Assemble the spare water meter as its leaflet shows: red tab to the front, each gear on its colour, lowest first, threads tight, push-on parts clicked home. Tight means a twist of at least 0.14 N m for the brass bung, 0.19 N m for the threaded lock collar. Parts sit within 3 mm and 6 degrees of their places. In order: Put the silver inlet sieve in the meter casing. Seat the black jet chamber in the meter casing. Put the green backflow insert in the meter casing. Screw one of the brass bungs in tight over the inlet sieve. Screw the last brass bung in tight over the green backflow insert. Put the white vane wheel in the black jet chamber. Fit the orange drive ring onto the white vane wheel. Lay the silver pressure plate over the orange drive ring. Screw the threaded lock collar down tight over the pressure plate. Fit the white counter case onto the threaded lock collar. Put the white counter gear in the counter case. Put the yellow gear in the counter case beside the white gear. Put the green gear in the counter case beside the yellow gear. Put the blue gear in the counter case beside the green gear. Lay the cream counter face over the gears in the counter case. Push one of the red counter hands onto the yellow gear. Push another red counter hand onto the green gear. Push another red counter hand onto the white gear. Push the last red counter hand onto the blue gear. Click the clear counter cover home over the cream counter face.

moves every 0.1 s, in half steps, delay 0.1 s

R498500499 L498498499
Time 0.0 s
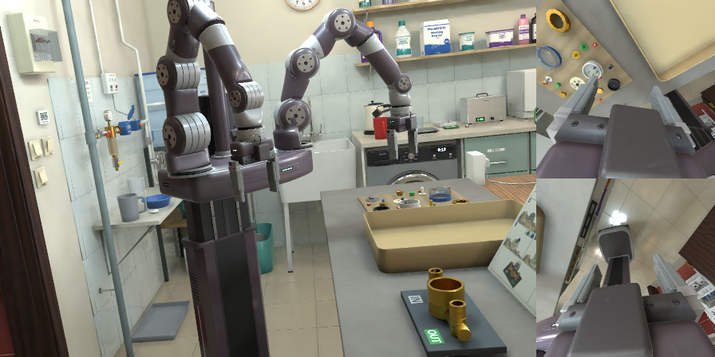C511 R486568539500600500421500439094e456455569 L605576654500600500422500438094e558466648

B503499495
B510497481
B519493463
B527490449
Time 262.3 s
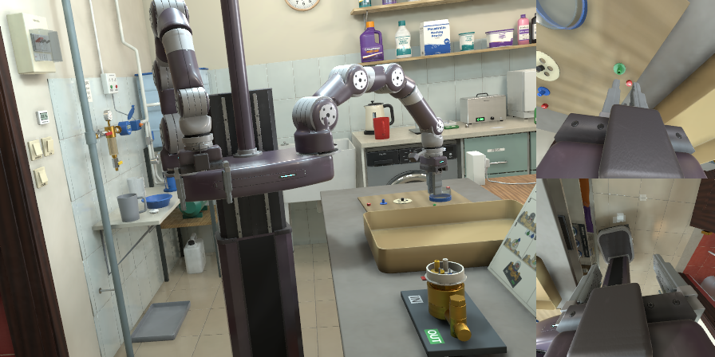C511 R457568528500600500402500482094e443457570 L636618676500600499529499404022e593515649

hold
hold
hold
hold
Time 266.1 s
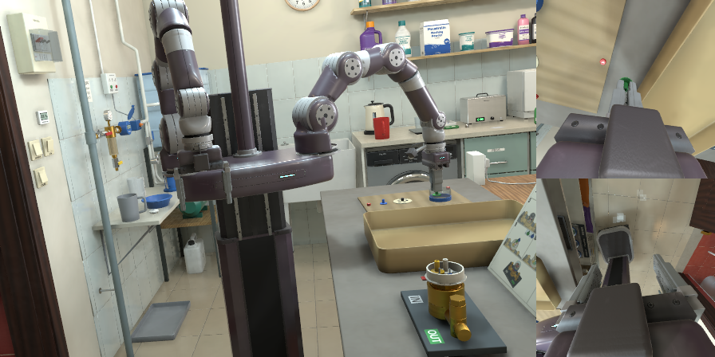C511 R457568528500600500402500482094e443457570 L629607647501600501509501400009e590493631

L470484372497532501500
L469484373497536501500
L469486373499538502500
L469488373499540502500
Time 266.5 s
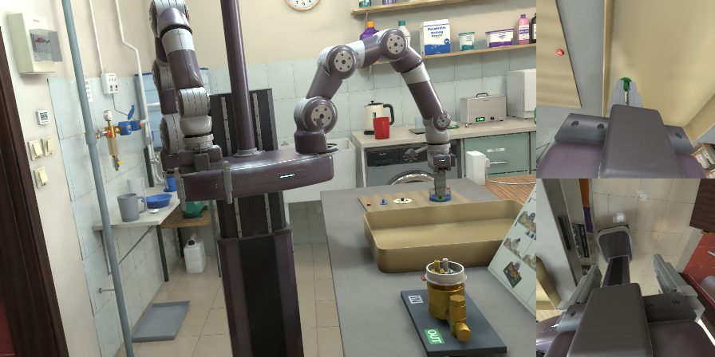C511 R457568528500600500402500482094e443457570 L623604620501600501483501401009e588485615

L470488372497542501500
L467488372497544501500
L466486374497544501500
L463486375497544501500
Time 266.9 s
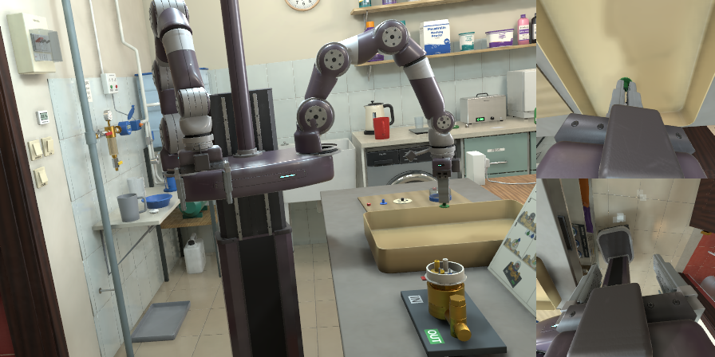C511 R457568528500600500402500482094e443457570 L616601593501600501453501412009e584481597

L461486376497546501500
L459486375497546501500
L458486377497546501500
L455486378497546501500
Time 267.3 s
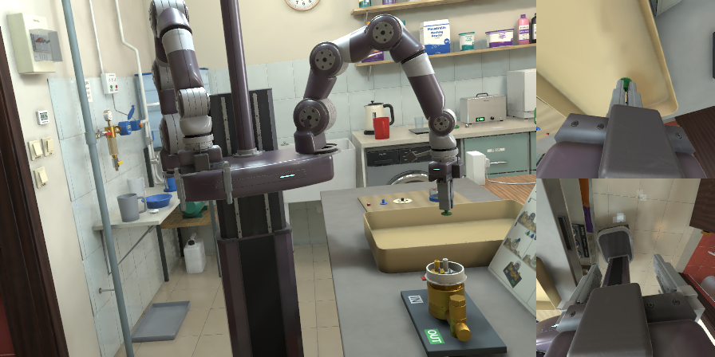C511 R457568528500600500402500482094e443457570 L608599566501600501426502433009e577480582

L453486379496544503500
L450488379498542504500
L450486379497542501500
L452486380497540501500
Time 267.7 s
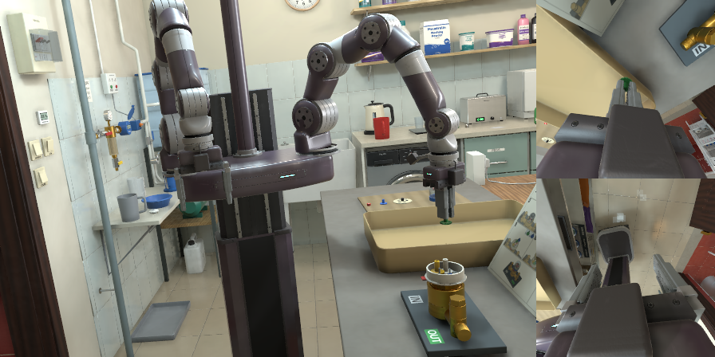C511 R457568528500600500402500482094e443457570 L597596540501600501409501459009e569480567

L452486380497538501500
L450486379499534502500
L449486381497532501500
L452488380497530501500
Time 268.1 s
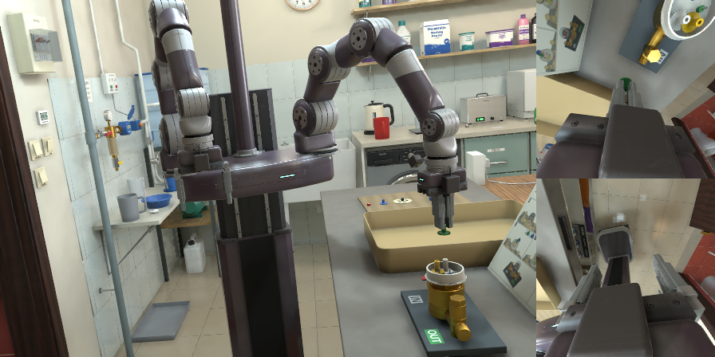C511 R457568528500600500402500482094e443457570 L587594514501600501401501484009e562484555

L452490380497528501500
L451496382497526501500
L453502390497522501500
L465518419497516501500
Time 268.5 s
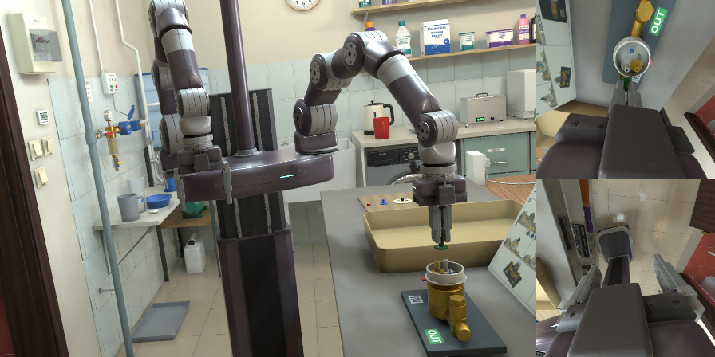C511 R457568528500600500402500482094e443457570 L576593489500600501400500503009e556495542

L478530450497508501500
L490522479497504501500
hold
L499498502
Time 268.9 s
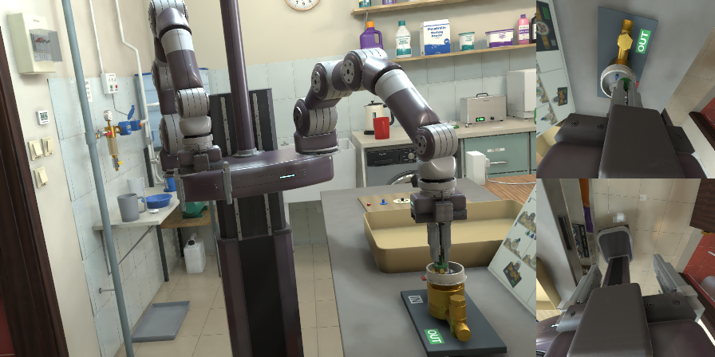C511 R457568528500600500402500482094e443457570 L573598483500600500400500507009e555501538

hold
hold
hold
hold
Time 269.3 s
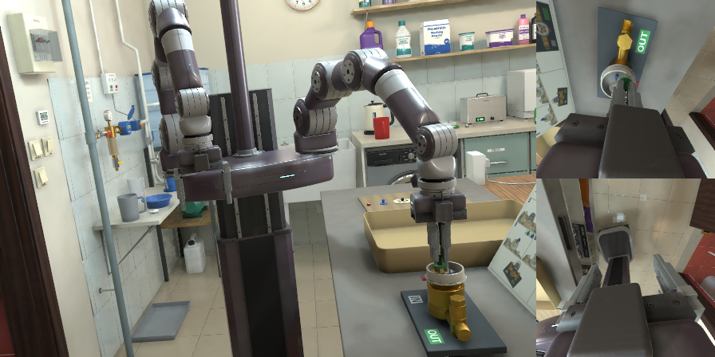C511 R457568528500600500402500482094e443457570 L573598482500600500400500507009e555501538

hold
L499498506
hold
hold
hold
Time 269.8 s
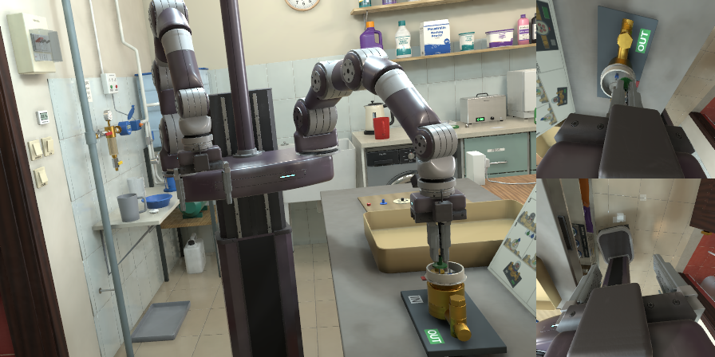C511 R457568528500600500402500482094e443457570 L573598483500600500400500507009e555501538

L498500504
L498502508
L498504508
L500504504
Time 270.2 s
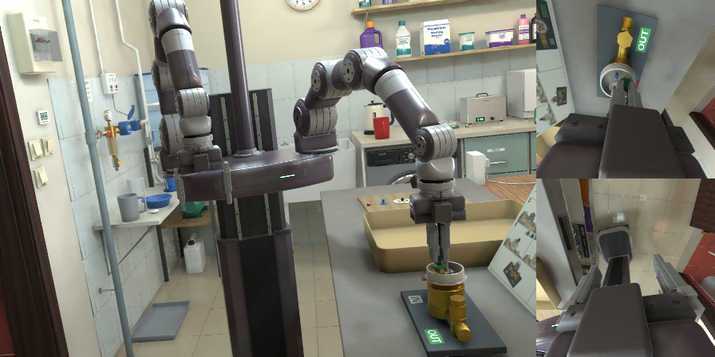C511 R457568528500600500402500482094e443457570 L573599484500600500400500507009e555501538

L499504502
L499502502
L499500502
hold
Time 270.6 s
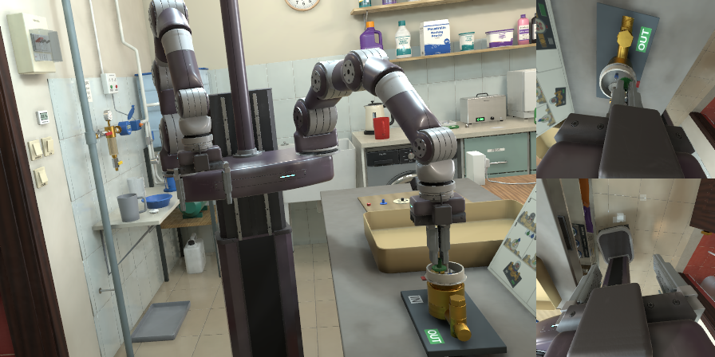C511 R457568528500600500402500482094e443457570 L573600484500600500400500507009e555501538

L499498502
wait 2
L499506502
L499512502
L499514502
L499510502500500500510
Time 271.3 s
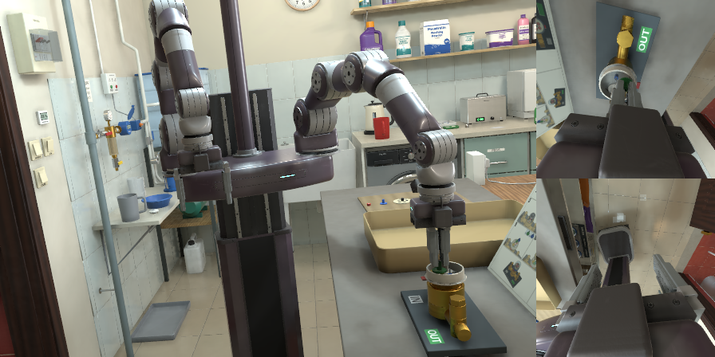C511 R457568528500600500402500482094e443457570 L573602484500600500400500507009e555503537

L499504502500500500506
hold
hold
hold
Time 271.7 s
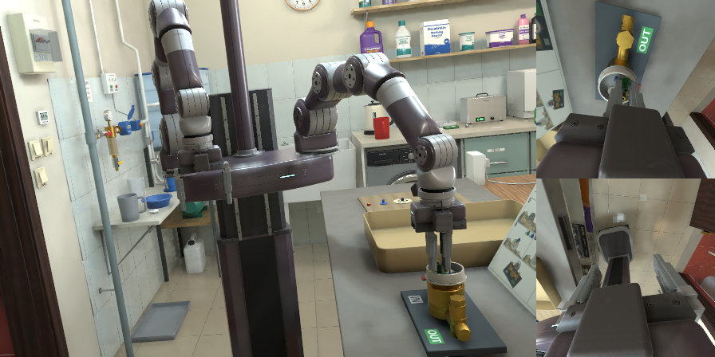C511 R457568528500600500402500482094e443457570 L573603484500600500400500507015e555504537

hold
L499472506
L504450518498498499500
L519458555498490499500
L532478595500482500507
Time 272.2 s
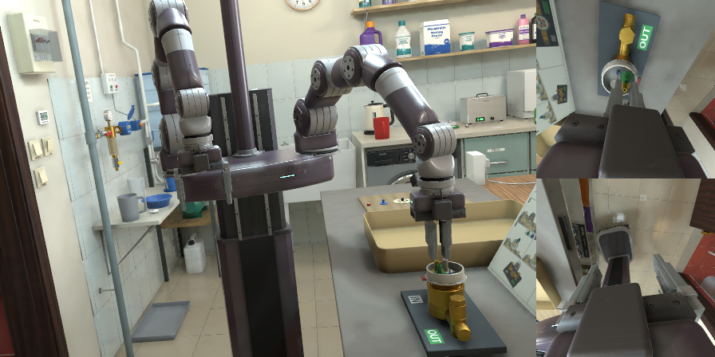C511 R457568527500600500402500482094e443457570 L575596489500600499400500504015e556496542

L541492616502476501500
L545500622503474499500
L545502625503472499500
L544502624502468501500
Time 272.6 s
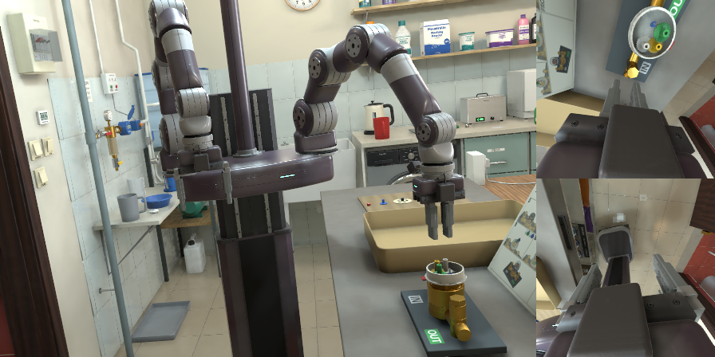C511 R457568528500600500402500482094e443457570 L585595514500600499401500485022e562485555

L544502624502466501500
L543502626503464499500
L543502626503462499500
L544502624503460499500
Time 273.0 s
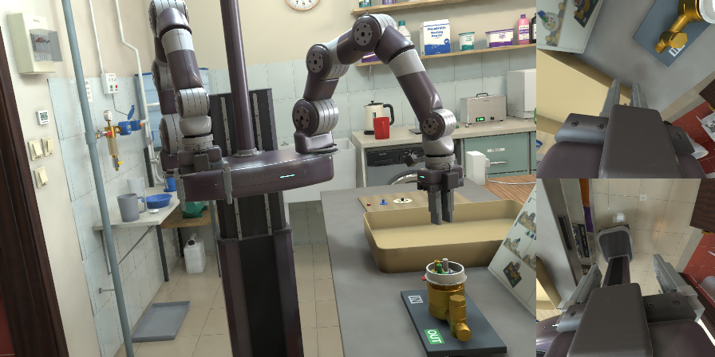C511 R457568528500600500402500482094e443457570 L595596540500600499409499460022e569480568

L542502623503458499500
L542502623503456499500
L542502623503454499500
L541500616503456499500
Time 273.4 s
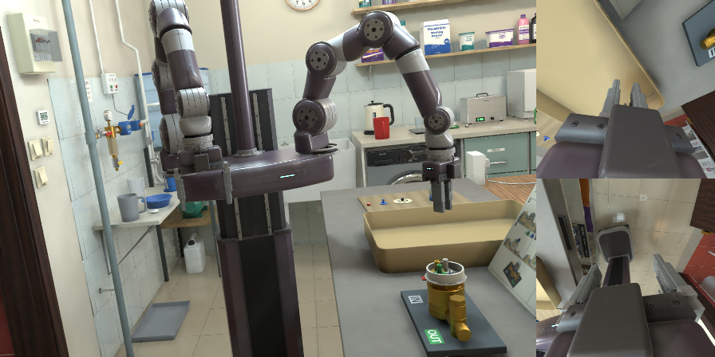C511 R457568528500600500402500482094e443457570 L605597566500600499426499432022e575478583

L534500594503464499500
L523500568503474499500
L511500535503486499500
L502498513
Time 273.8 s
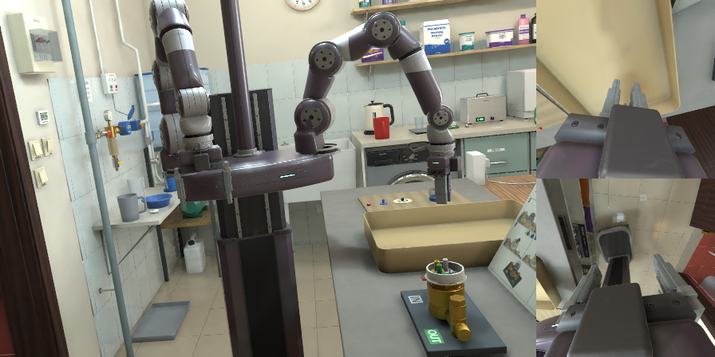C511 R457568528500600500402500482094e443457570 L611597581500600499441499419022e579478591

L499498502
hold
hold
hold
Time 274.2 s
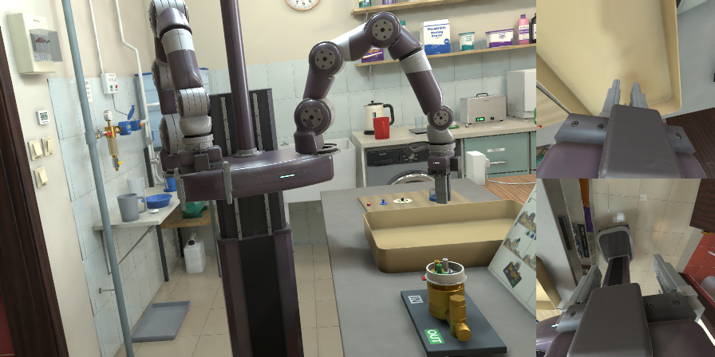C511 R457568528500600500402500482094e443457570 L611597581500600500441500419022e579478591

B500499505
B501495518
B502489535
B503484550
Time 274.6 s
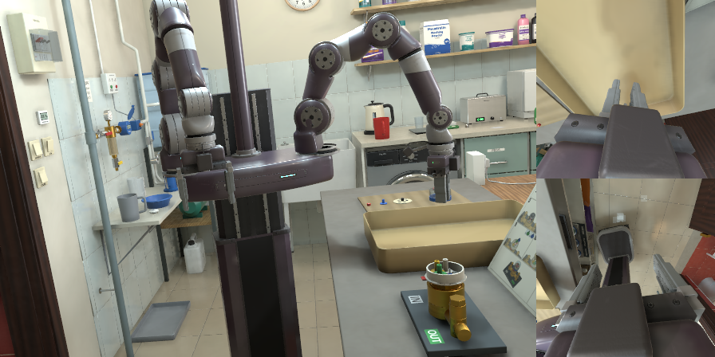C511 R460568526500600500403500476094e443457567 L611597588500600500446500416022e578478596

B503482558
B503482560
B503484555
B503487543
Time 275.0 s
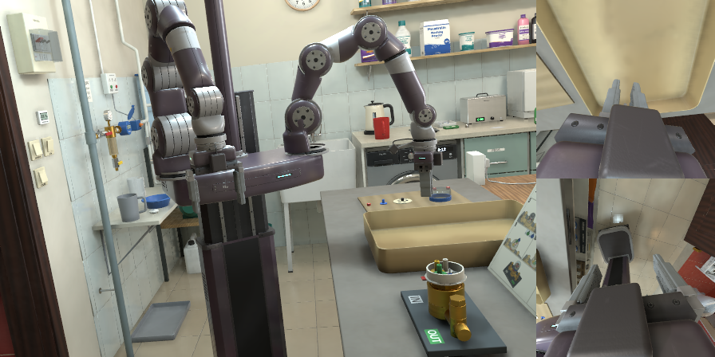C511 R467568520500600500408500460094e444457558 L605597607500600500461500408022e572478610

B501492525
hold
hold
hold
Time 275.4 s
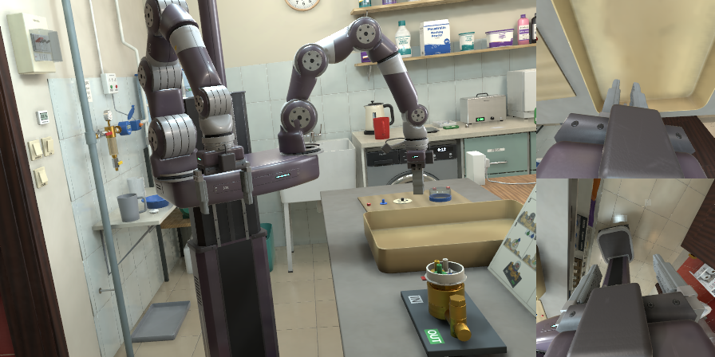C511 R470568519500600500410500456094e445457556 L604597612500600500465500406022e570478613

hold
hold
hold
L496502525500492500500
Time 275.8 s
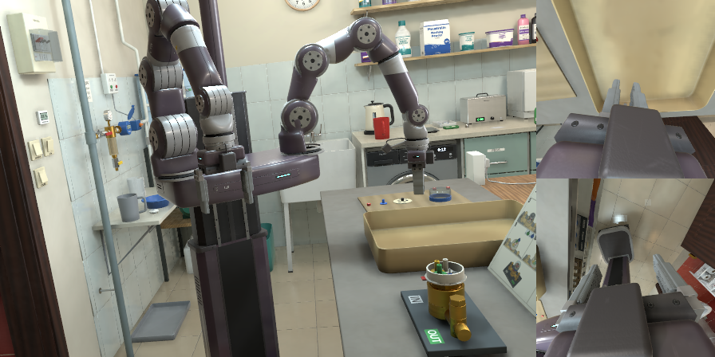C511 R470568519500600500410500456094e445457556 L604597612500600500465500406022e570478613

L495508554500480500500
L492512584500470500500
L491516608500462500500
L488520622500458500500
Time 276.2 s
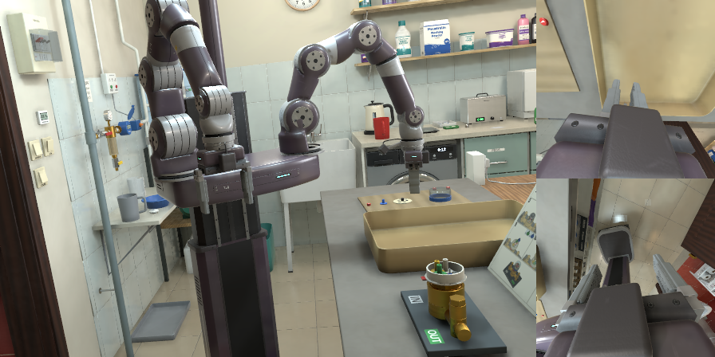C511 R470568519500600500410500456094e445457556 L603600629500600499485499401022e571480624

L488520627503456499500
L487518624503458499500
L487518624503460499500
L489520625502462501500
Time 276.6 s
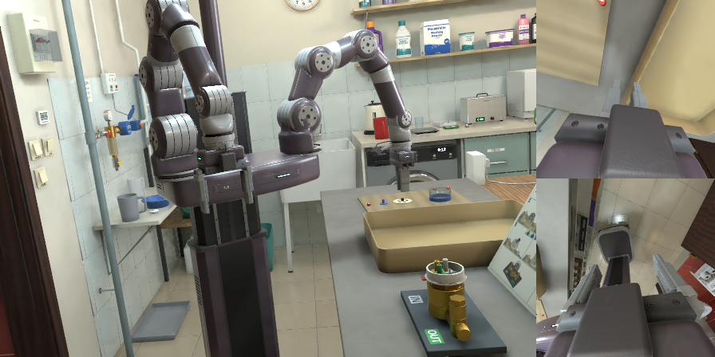C511 R470568519500600500410500456094e445457556 L602604656500600499517499401022e571486641

L489520625502464501500
L490518628503466499500
L488518627504468500500
L489520625504470500500
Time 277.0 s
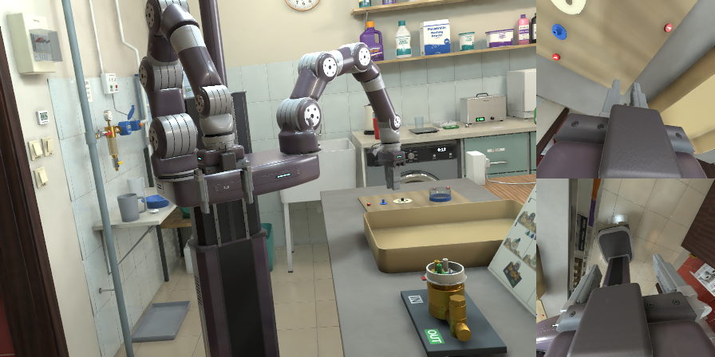C511 R470568519500600500410500456094e445457556 L600609684500600499541499409022e568495657

L490520623503472499500
L491522622503476499500
L490528614503480499500
L493536582503486499500
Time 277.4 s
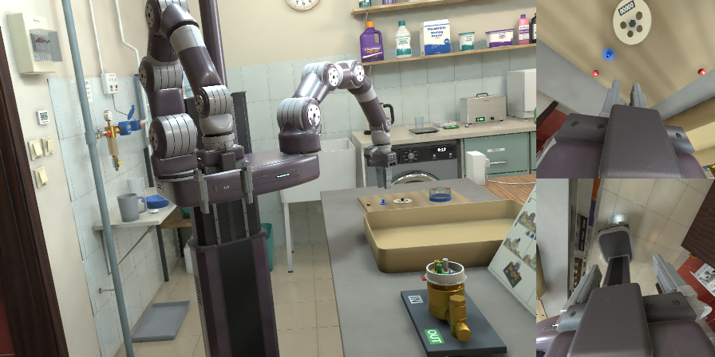C511 R470568520500600500410500456094e445457556 L598615710500600499557499418022e566509671

L496538547503492499500
L499524520
hold
hold
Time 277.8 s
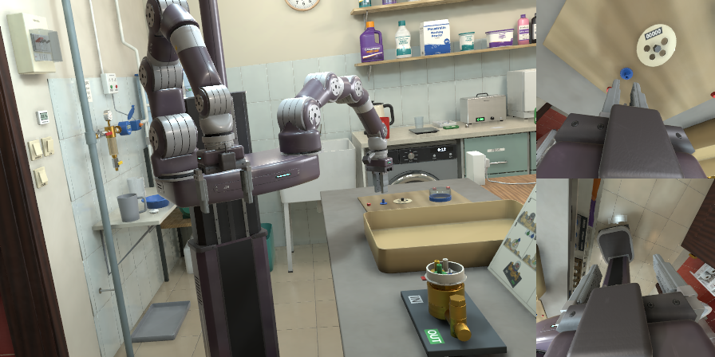C511 R470568520500600500410500456094e445457556 L598620716500600500560499420022e565517675

hold
hold
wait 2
L500498496
hold
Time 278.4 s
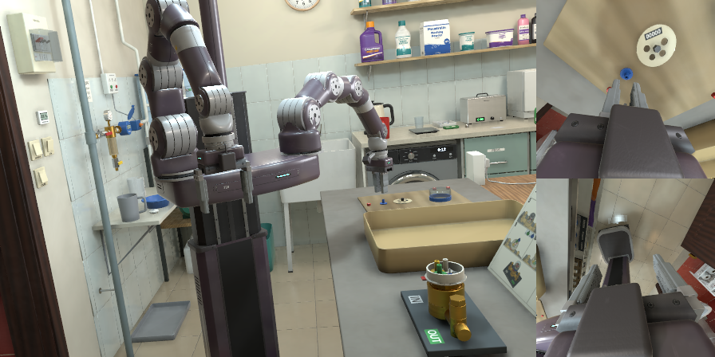C511 R470568520500600500410500456094e445457556 L598620716501600500560500420022e565516674

L499498497
hold
hold
L500510500
L504524502
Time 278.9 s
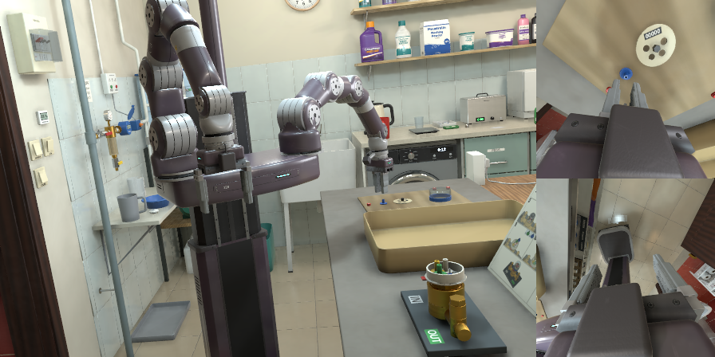C511 R470568520500600500410500456094e445457556 L598621716501600500560500420022e566517674

L504530502
L504528502
L502520501
L501514498
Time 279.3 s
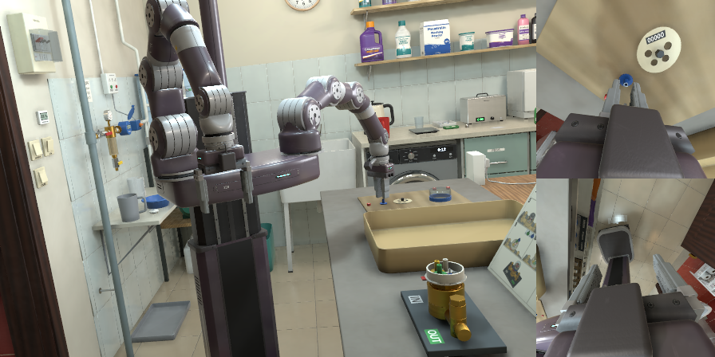C511 R470568520500600500410500456094e445457556 L599627717500600500560500420022e566524675

hold
L498502499
L498500499
hold
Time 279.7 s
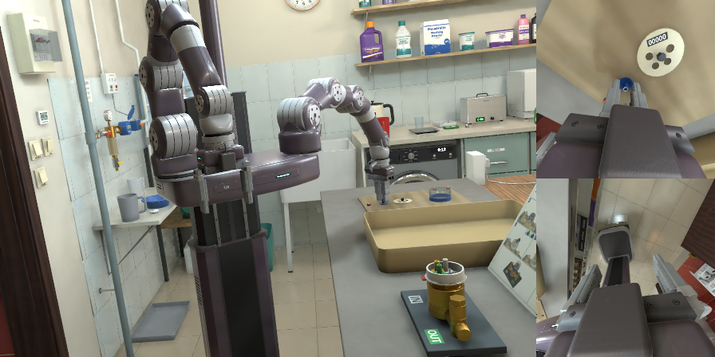C511 R470568519500600500410500456094e445457556 L599629717500600500560500420022e566525675

L499498497500500500478
hold
hold
hold
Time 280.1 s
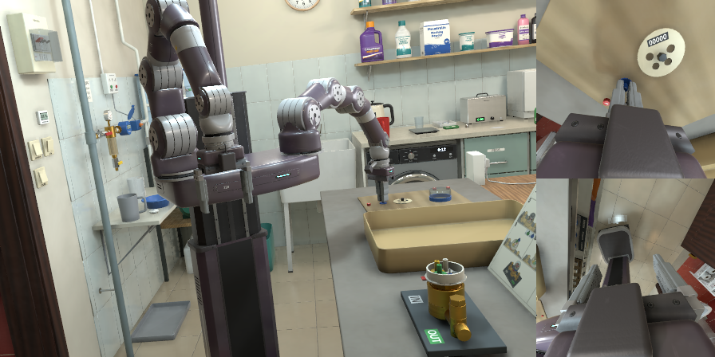C511 R470568520500600500410500456094e445457556 L599629717500600500560500420009e566525675

hold
L499502497
L499508497
hold
hold
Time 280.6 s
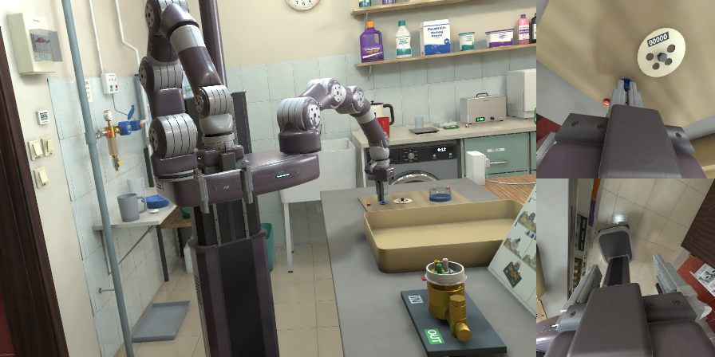C511 R469568519500600500410500456094e445457556 L599629717500600500560500420009e567526675

hold
L499478497
L499450493500498500500
L500422466
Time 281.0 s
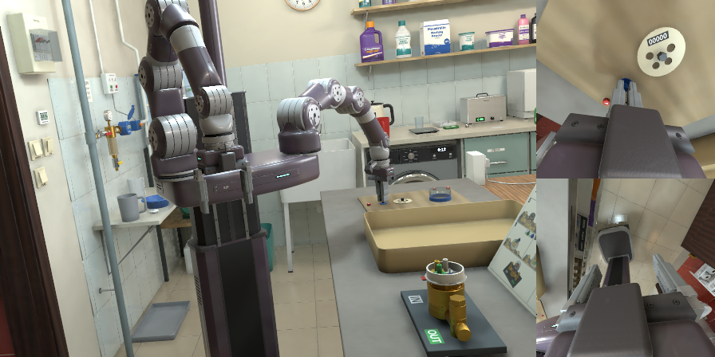C511 R470568520500600500410500456094e445457556 L600626717501600500560500420009e566521675

L500414430
L502432395499500502500
L504460371
L506474363497504501500
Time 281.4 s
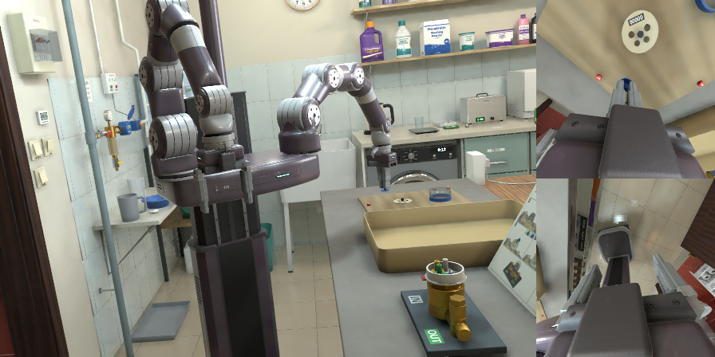C511 R469568519500600500410500456094e445457556 L600612700501600501561501421009e568500663

L506476363497506501500
L503476364497508501500
L503476364497510501500
L503476364497514501500
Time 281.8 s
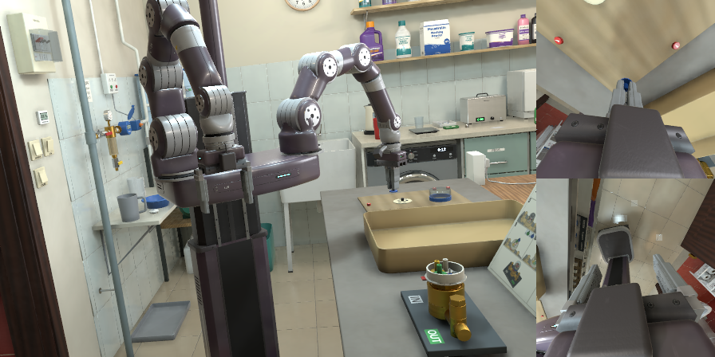C511 R470568519500600500410500456094e445457556 L601607671500600501557501418009e570489647

L503476364497516501500
L505476365497518501500
L505476365497520501500
L504476367497524501500
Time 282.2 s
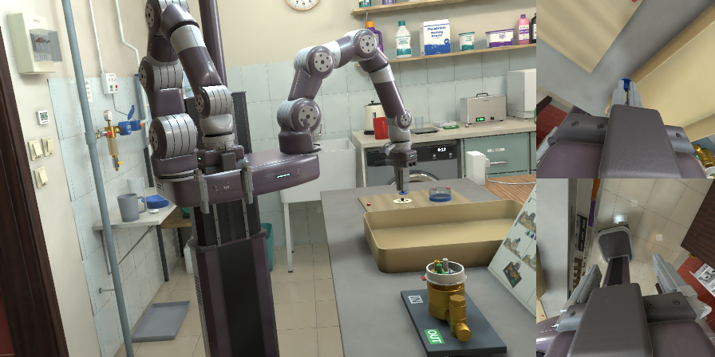C511 R470568519500600500410500456094e445457556 L602602642500600501547501412009e571481629

L503476373497526501500
L502480395496524498500
L501486424496520498500
L501492460497512501500
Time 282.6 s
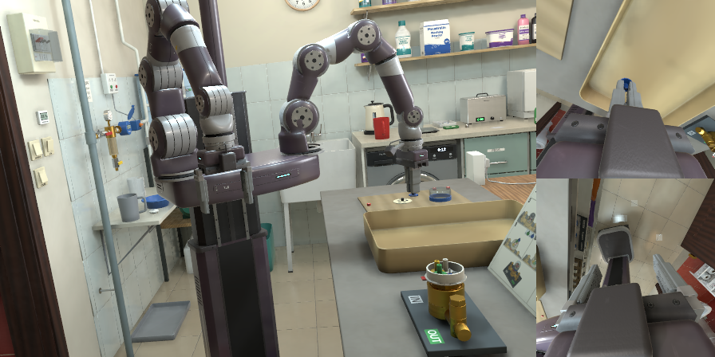C511 R470568519500600500410500456094e445457556 L602598618500600501530501405009e569478616

L498496487
L498498499
hold
hold
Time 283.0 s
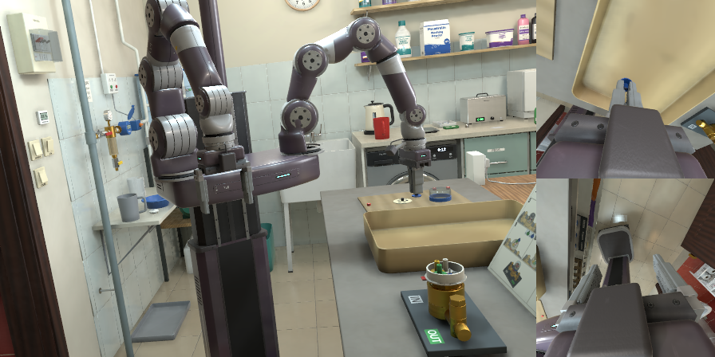C511 R470568519500600500410500456094e445457556 L603597615500600500527500404009e569478615

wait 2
L496498500
hold
L497498501
hold
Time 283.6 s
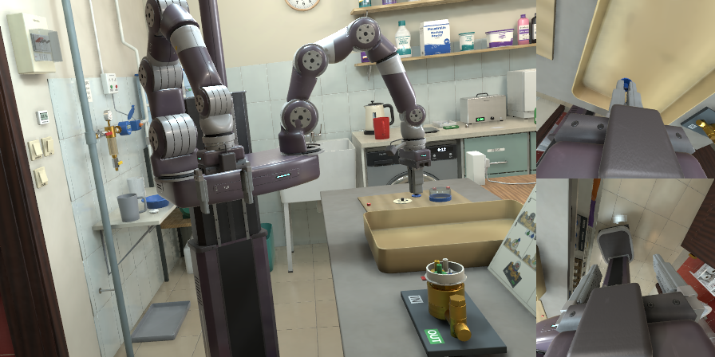C511 R470568519500600500410500456094e445457556 L602597615500600500527500404009e569478615

hold
B501501496
B502505482
B505509464
B507513450
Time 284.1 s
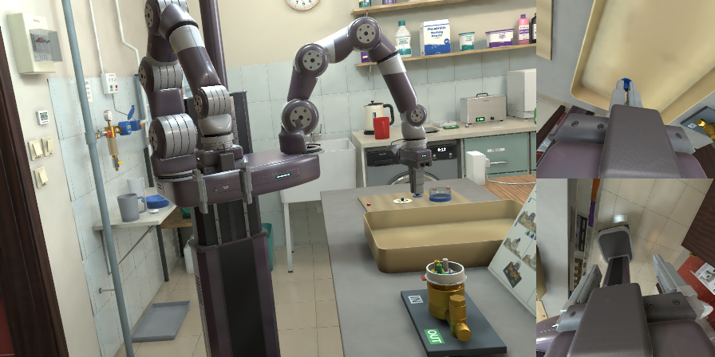C511 R468568519500600500409500459094e444457558 L604597610500600500523500403009e572478609

B508515442
B508515440
B508513446
B506510459
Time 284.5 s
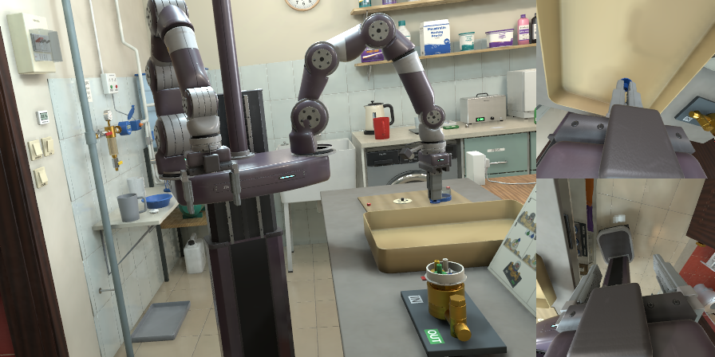C511 R461568520500600500403500475094e444457562 L610597587499600500507500400009e578478591

B503506477
hold
hold
hold
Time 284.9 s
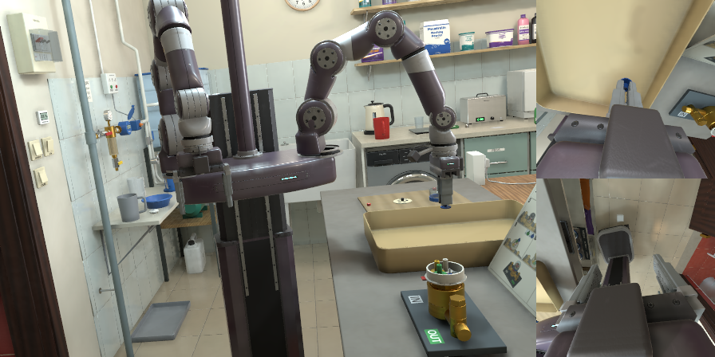C511 R458568521500600500402500481094e443457563 L611597578500600500500500400009e579478587

hold
hold
hold
hold
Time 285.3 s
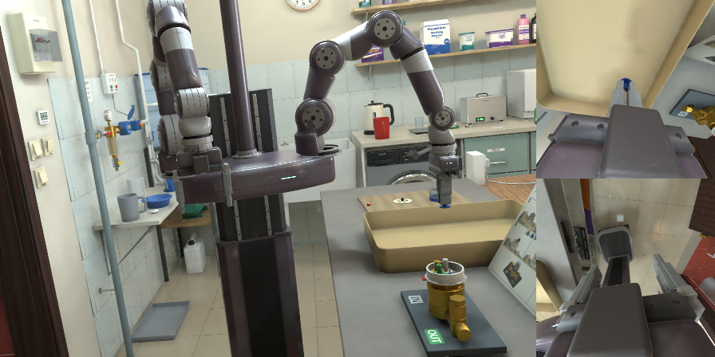C511 R458568521500600500402500481094e444457563 L611597578500600500501500400009e579478587

hold
L490496479500504500500
L482496452500508500500
L473494421500514500500
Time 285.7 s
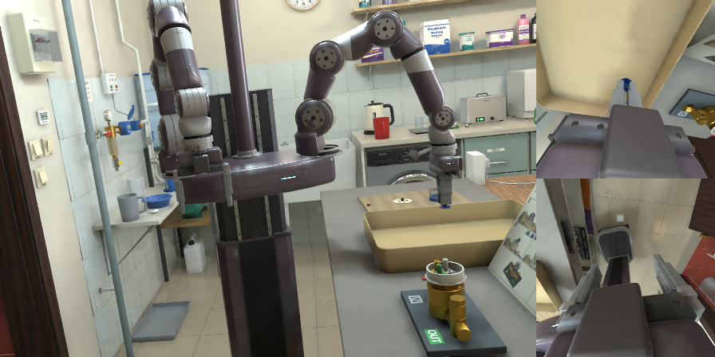C511 R458568521500600500402500481094e444457563 L610597575500600501499501400009e578477584

L467492399498518499500
L461490388497522501500
L461490385497522501500
L462492383497520501500
